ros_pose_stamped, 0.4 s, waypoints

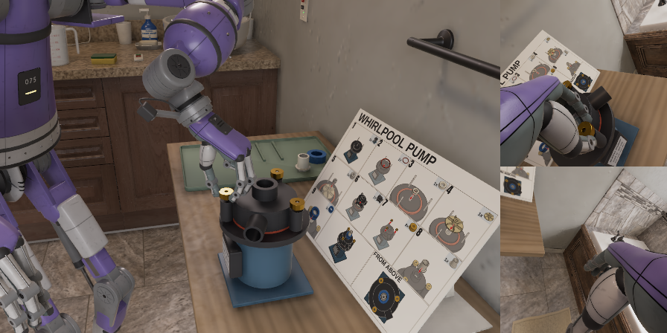R 391 -344 222, 0 0 -100, 100 0 0, 96, tips 15 -12 123, 21 106 124, 4 106 125, -13 107 122. L 488 12 204, 0 0 -100, -99 -14 0, 18, tips 16 -30 124, 23 -62 124, 7 -63 125, -10 -41 58. Base. Camera 828 -572 596, -40 80 -45, 89 45 1
right_pose: {position: {x: 0.3911, y: -0.3445, z: 0.2216}, orientation: {x: -0.707, y: -0.707, z: -0.001, w: 0.000}}
right_gripper: {position: 0.0960}
right_thumb: {thumb_x: 0.0150, thumb_y: -0.0120, thumb_z: 0.1231}
right_index: {index_x: 0.0211, index_y: 0.1056, index_z: 0.1242}
right_middle: {middle_x: 0.0040, middle_y: 0.1063, middle_z: 0.1253}
right_ring: {ring_x: -0.0125, ring_y: 0.1067, ring_z: 0.1216}
left_pose: {position: {x: 0.4877, y: 0.0117, z: 0.2037}, orientation: {x: -0.755, y: 0.656, z: 0.003, w: 0.001}}
left_gripper: {position: 0.0179}
left_thumb: {thumb_x: 0.0159, thumb_y: -0.0295, thumb_z: 0.1240}
left_index: {index_x: 0.0231, index_y: -0.0622, index_z: 0.1242}
left_middle: {middle_x: 0.0065, middle_y: -0.0626, middle_z: 0.1247}
left_ring: {ring_x: -0.0100, ring_y: -0.0411, ring_z: 0.0584}
base: {forward: 0.0000, left: 0.0000, turn_left: 0.000}

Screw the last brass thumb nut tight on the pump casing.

right_pose: {position: {x: 0.3914, y: -0.3445, z: 0.2217}, orientation: {x: -0.707, y: -0.707, z: 0.000, w: 0.000}}
left_pose: {position: {x: 0.4880, y: 0.0120, z: 0.2027}, orientation: {x: -0.400, y: 0.917, z: 0.003, w: -0.004}}
left_gripper: {position: 0.0030}
left_thumb: {thumb_x: 0.0159, thumb_y: -0.0485, thumb_z: 0.1180}
left_index: {index_x: 0.0221, index_y: -0.0571, index_z: 0.1232}
left_middle: {middle_x: 0.0061, middle_y: -0.0539, middle_z: 0.1215}
left_ring: {ring_x: -0.0100, ring_y: -0.0427, ring_z: 0.0558}
base: {forward: 0.0000, left: 0.0001, turn_left: 0.000}
